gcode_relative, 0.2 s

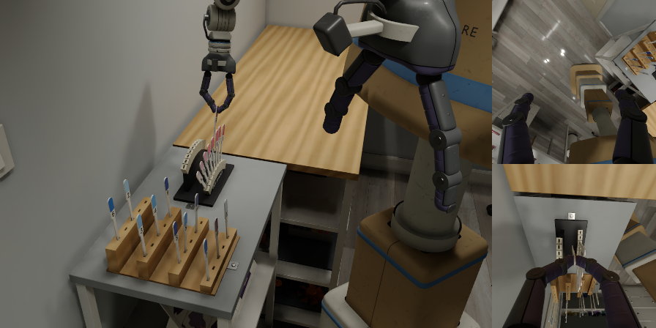R 142 -618 182, 17 21 -96, -71 70 3, 0, tips 0 -6 145, 0 7 146. L 368 177 536, 0 0 -100, 0 -100 0, 126, tips 0 75 146, 0 -74 147. Base. Camera 672 441 770, -43 -72 -54, -87 50 2

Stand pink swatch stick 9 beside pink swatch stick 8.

T1 G91 G1 X-13.6 Y-9.5 Z-11.6
